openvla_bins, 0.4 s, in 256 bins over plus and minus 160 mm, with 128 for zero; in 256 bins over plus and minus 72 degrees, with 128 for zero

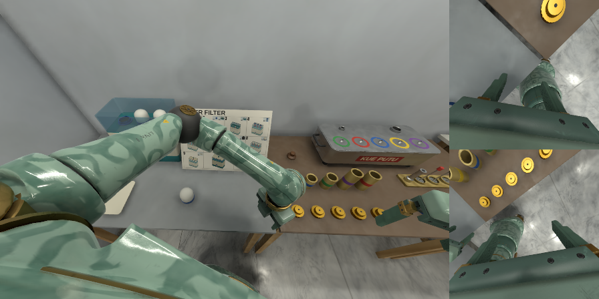R 421 184 332, 0 67 74, 91 30 -27, 110. L 148 227 517, 1 67 74, 45 66 -60, 69. Base. Head 24 48. Camera 640, 0 -67 -74

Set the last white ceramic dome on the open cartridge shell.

128 128 128 128 128 128 255 128 128 128 128 128 128 159 131 168 139 128 128
